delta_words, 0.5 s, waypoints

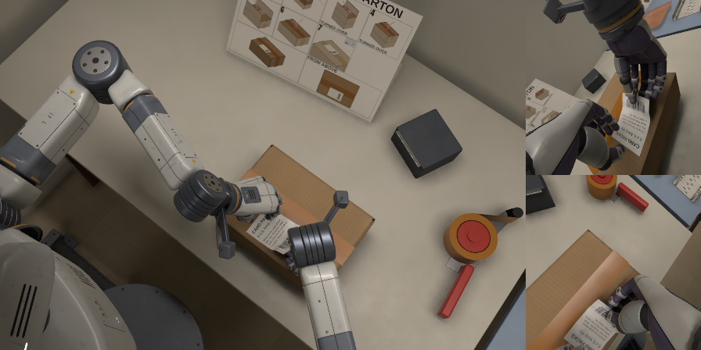R 71 1166 264, -47 77 42, 68 63 -39, 0, tips 15 42 124, 21 54 125, 4 53 125, -13 49 122, -28 51 109. L -4 1156 314, -1 100 0, -95 -1 -30, 24, tips 15 -27 124, 21 -66 126, 4 -66 125, -12 -67 122, -28 -69 109. Base. Camera 1317, 0 94 33, 100 0 0

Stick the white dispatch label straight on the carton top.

R right 1 down 10 near 2 tipaway 0 open 1t500506498i500496499m500497498r500500500 L right 17 down 37 near 14 tipaway 0 close 1t500501500i500500500m500500500r500500500l500499500 B500500500
